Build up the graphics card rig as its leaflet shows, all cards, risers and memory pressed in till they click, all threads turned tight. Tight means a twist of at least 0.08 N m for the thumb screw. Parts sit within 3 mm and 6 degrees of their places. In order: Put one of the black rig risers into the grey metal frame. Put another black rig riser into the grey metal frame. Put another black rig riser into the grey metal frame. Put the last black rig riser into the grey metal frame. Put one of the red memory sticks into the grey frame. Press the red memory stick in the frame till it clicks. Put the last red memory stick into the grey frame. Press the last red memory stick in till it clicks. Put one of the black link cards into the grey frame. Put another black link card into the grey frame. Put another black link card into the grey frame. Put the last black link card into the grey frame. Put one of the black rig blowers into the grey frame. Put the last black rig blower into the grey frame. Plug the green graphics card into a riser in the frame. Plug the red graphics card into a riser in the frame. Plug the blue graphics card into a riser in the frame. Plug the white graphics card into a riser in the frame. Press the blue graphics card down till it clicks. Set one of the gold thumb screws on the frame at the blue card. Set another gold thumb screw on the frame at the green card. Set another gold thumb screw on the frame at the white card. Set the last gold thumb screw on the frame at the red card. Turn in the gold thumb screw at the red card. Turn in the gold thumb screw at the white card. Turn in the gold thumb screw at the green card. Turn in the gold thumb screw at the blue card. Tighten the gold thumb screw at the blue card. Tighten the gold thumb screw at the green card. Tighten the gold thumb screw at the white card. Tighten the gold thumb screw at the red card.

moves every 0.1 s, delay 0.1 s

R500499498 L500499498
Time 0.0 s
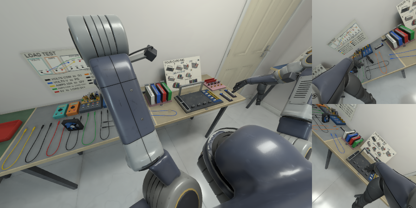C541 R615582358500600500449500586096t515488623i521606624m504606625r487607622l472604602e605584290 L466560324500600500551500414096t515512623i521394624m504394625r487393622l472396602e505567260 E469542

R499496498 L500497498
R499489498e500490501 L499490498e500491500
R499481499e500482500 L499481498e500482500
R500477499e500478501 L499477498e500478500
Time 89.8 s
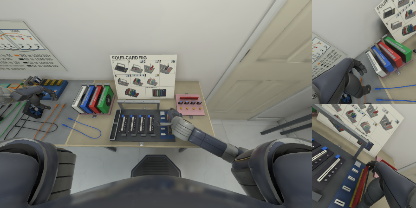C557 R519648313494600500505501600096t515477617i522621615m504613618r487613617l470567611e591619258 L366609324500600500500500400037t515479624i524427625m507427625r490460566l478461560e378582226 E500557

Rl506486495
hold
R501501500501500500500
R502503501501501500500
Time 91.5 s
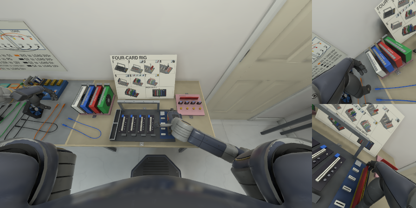C557 R519651314494600501505499600096t515476617i523623615m504613618r487613617l478544604e593618258 L366610324500600500500500400037t515479624i524427625m507427625r490460566l478461560e379582226 E500557

R501500500t500498498i500501498m500503497r500503498l498507503
R501495500t505496497i500502498m500505497r500505497l499506501
R501490500500500499500t500493495i499504496m500508496r500509494l498513502
R500486501500500497500t498494495i499501498m500506498r500508494l498518503
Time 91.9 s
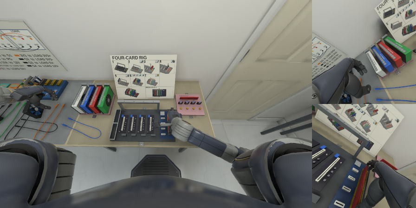C557 R519650314494600501506500600096t518472614i523626612m504617616r487617615l477551606e592619258 L366610324500600500500500400037t515479624i524427625m507427625r490460566l478461560e378582226 E500557

R500485501500500494500t497498498i499498500m500505499l497525504
R500491499l497530501
R501497499i499498501m500502499l499527497
Rl499525492
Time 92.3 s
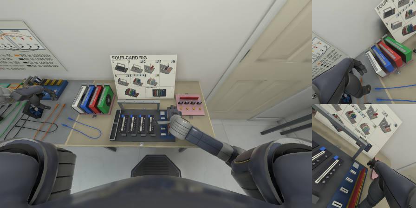C557 R519645314500600500505500600096t515468611i522625611m504624614r487624610l473584610e587622260 L366610324500600500500500400037t515479624i524427625m507427625r490460566l478461560e379582226 E500557

Rl499525486
Rl498525483
hold
hold
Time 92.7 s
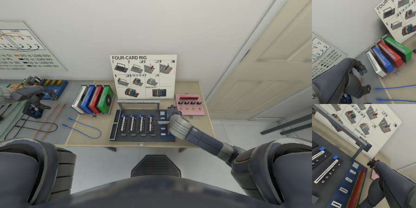C557 R519645315500600501505499600096t515469612i521624612m504624613r487624610l472612597e587622260 L366609324500600500500500400037t515479624i524427625m507427625r490460566l478461560e378582226 E500557

Rt500501500l499505496
Rt500508505i500492507m500491507r501492507l500489508
R500499499499500500500t500512508i500489509m500488509r501489508
R500498499t500510506i500488508m500488508r500488508l500489508
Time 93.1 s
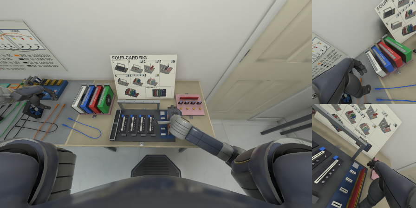C557 R519645315500600500505500600096t515473614i521621615m504620617r487621613l472611597e587622260 L366609324500600500500500400037t515479624i524427625m507427625r490460566l478461560e378582226 E500557

Rt500506503i500490506m500489506r500488507
Rt500504502i500492504m500495503r500495503
R501501499t500505503i500494503m500495503r500495503
R501502499t500505503i500497501m500501500r500498501
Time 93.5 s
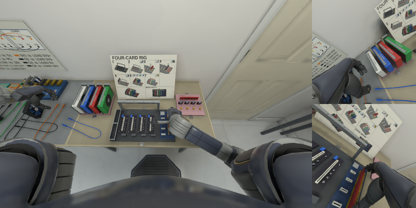C557 R519645315500600500505500600096t515482620i521608623m504608624r488609621l472604602e586622260 L366610324500600500500500400037t515479624i524427625m507427625r490460566l478461560e379582226 E500557

R501504499t500506501i500493502m500495501
R501507499t500500499i500499500m500499500
R502509499t500503501
R502510499t500513504i500496501m500498500
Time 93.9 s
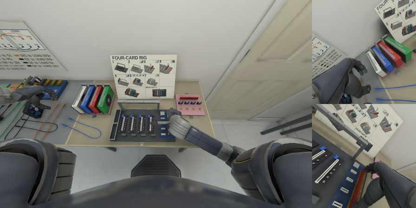C557 R519647315500600500505500600096t515485621i521606624m504606625r488607622l472604602e587622260 L366610324500600500500500400037t515479624i524427625m507427625r490460566l478461560e379582226 E500557

R502511499t500526506i500489504m500494501
R502511500499500499500t501536504i500483504m500491501
R502510500t501532504i500484504
R502507501t501527505i500484504m500494500r500494500l500495503
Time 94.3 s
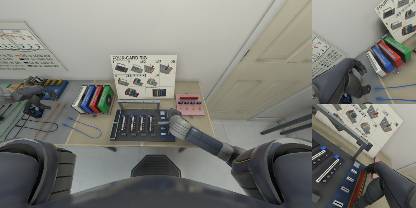C557 R519647315499600500505500600096t515490623i521606624m504599626r488607622l472604602e588621261 L366610324500600500500500400037t515479624i524427625m507427625r490460566l478461560e379583227 E500557

R502503502t500519504i500487504m500498500r500489500l500493504
Rt500513503i500490503m500501500
R501505501t500501500i501500500m500508500r500506500l500504498
Rt501498500i500502500m500508500
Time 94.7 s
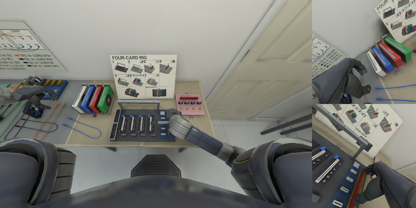C557 R519646314500600500505500600087t515497626i521600626m504597626r488597622l472598606e587622260 L366610324500600500500500400037t515479624i524427625m507427625r490460566l478461560e379582226 E500557

Rt501497499i500503499
R501503500t501497499i500503499m500503499
R502496500500499499500t500491497i500509497m500507497r500505497l500505497
R503487501500498500500t499482493i500518491m500514493r500514491l500511492
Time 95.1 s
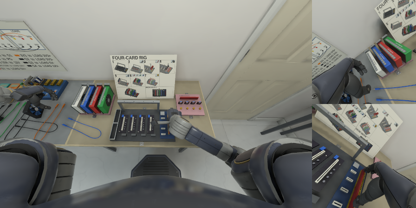C557 R519646315500600500505500600094t515494625i521601626m504604626r488607622l472604602e587622260 L366609324500600500500500400037t515479624i524427625m507427625r490460566l478461560e378582227 E500557

R507479507500493500500t499477488i500524486m500515491r500516489l500514489
R511477512500488500500t498481488i500516489m500516489r500511492
R515485516500484500500t498490492i501510492r500508494
R517495518500482500500t501496496i501506493l499505495
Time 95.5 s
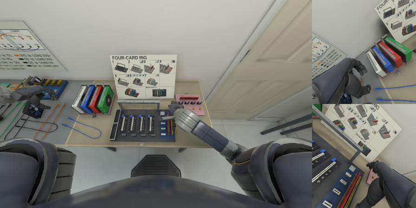C557 R522637319500600500491500600096t514470613i520623615m504622615r487623611l472617592e588621261 L366609324500600500500500400037t515479624i524427625m507427625r490460566l478461560e379582226 E500557

R517500519500482500500i500502497
R517500519501482501500
R517500519501482501500
R517500519500482500500
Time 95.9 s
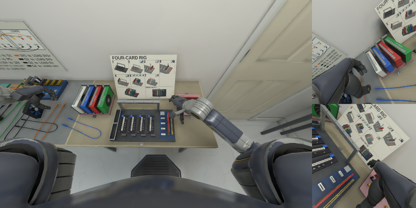C557 R529637327501600500464500593096t515468610i521625611m504626612r487626609l471621588e599613261 L366609324500600500500500400037t515479624i524427625m507427625r490460566l478461560e378582226 E500557

R517500519500482500500
R517500519500482501500
R517500519500482501500
R517500519500481501500
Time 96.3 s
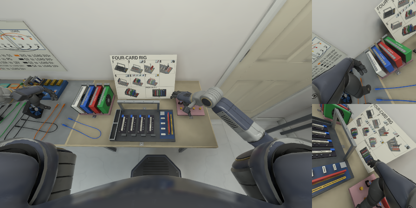C557 R537637336501600500439501579096t515468610i521625611m504626612r487626609l471622588e608603263 L366609324500600500500500400037t515479624i524427625m507427625r490460566l478461560e378582226 E500557

R517500519500481500500e510481512
R517501518501482500500e506484514
R517501518501482501500
R516500519500482501500
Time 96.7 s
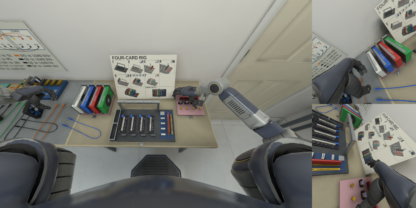C557 R544638345501600500419500559096t515468610i521625611m504626612r487626609l471622588e612595269 L366609324500600500500500400037t515479624i524427625m507427625r490460566l478461560e378582226 E500557

R516500519500482500500
R517500519500481500500
R517500519500481500500
R516501518501482500500
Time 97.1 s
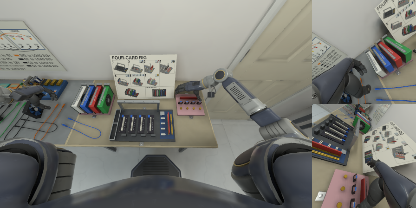C557 R551638354500600500406500534096t515468610i521625611m504626612r487626609l470622588e610591278 L366609324500600500500500400037t515479624i524427625m507427625r490460566l478461560e378582226 E500557

R516506518501482500500
R515512517500483500500
R511519512500488499500
R506522506501494499500e490501511
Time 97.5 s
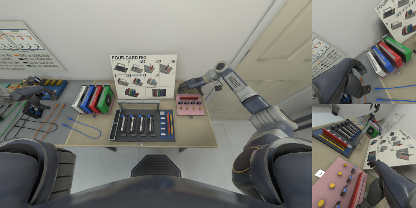C557 R558642362499600500400500508096t515468610i521625611m504626612r487626609l470622588e604588289 L366609324500600500500500400037t515479624i524427625m507427625r490460566l478461560e378582226 E500557

R503514501
R502504499
R501500498500500500500
hold
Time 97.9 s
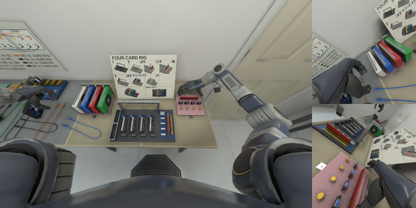C557 R559647363500600500400500505096t515468610i521625611m504626612r487626609l471622588e602589291 L366609324500600500500500400037t515479624i524427625m507427625r490460566l478461560e378582226 E500557

R500501500
R501507500
R502513499
R501514499
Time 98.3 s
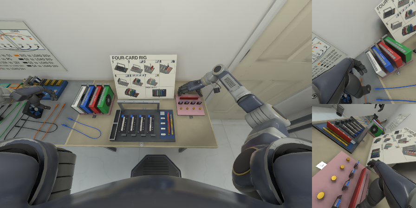C557 R559649363500600500400500505096t515468610i521625611m504626612r487626609l470622588e601590291 L366609324500600500500500400037t515479624i524427625m507427625r490460566l478461560e378582226 E500557

R500512499
R501507499
hold
hold
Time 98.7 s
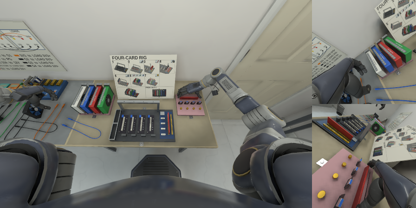C557 R559653363500600500400500505096t515468610i521625611m504626612r487626609l471622588e600592291 L366609324500600500500500400037t515479624i524427625m507427625r490460566l478461560e378582226 E500557

Ri500495504m500496504r500496503l501496504
Rm500490508r500495504l501495505
Ri500495504m500495504r500495504
Ri500499500m500494504r500495504l501496503
Rt500507504i500496502m500498499r500493505l500495504
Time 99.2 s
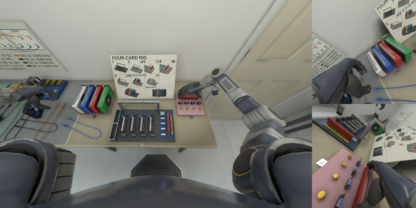C557 R559653363500600500400500505096t515467610i521622614m504619618r488621613l472617592e600592291 L366609324500600500500500400037t515479624i524427625m507427625r490460566l478461560e378582226 E500557

Rt501521511i500488505m500494501
Rt501525512i500485506m500493500
Rt501518509i500488505m500497501
Rt501513507l500499501
